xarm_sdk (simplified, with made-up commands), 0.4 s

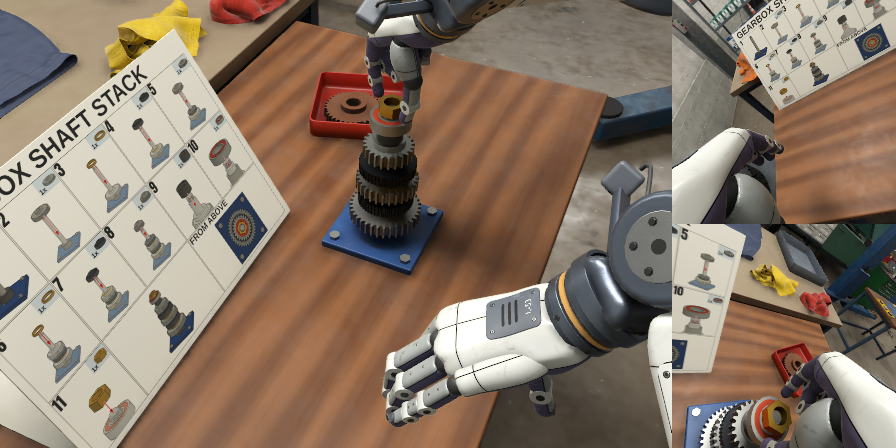R 649 -261 952, 0 0 -100, 60 -80 0, 30, tips 15 16 125, 15 78 126, 6 44 74, -10 41 66, -22 39 59. L 543 121 929, 0 0 -100, -100 0 0, 96, tips 15 12 123, 21 -106 124, 4 -106 125, -13 -107 122, -28 -104 102. Base. Camera 600 469 1435, 11 -72 -69, -99 -16 0
right.set_servo_cartesian([649.2, -261.1, 951.9, -179.8, -0.2, 37.1])
right.set_gripper_position(265)
right.move_thumb(15.0, 16.0, 124.6)
right.move_index(15.2, 78.0, 125.5)
right.move_middle(6.3, 43.9, 73.8)
right.move_ring(-10.0, 40.6, 66.0)
right.move_little(-21.6, 38.8, 59.1)
left.set_servo_cartesian([542.9, 120.6, 929.0, 180.0, 0.0, -90.0])
left.set_gripper_position(850)
left.move_thumb(15.0, 12.0, 123.1)
left.move_index(21.1, -105.6, 124.2)
left.move_middle(4.0, -106.2, 125.3)
left.move_ring(-12.6, -106.9, 121.5)
left.move_little(-28.2, -104.4, 102.2)
base.move(0.0, 0.0, 0.0)

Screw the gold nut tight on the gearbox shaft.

right.set_servo_cartesian([642.6, -251.1, 951.1, -179.8, -0.1, 36.8])
right.set_gripper_position(322)
right.move_thumb(15.1, 11.6, 124.5)
right.move_index(15.3, 82.3, 125.4)
right.move_middle(6.3, 43.9, 73.9)
right.move_ring(-10.0, 40.6, 66.1)
right.move_little(-21.4, 39.3, 59.2)
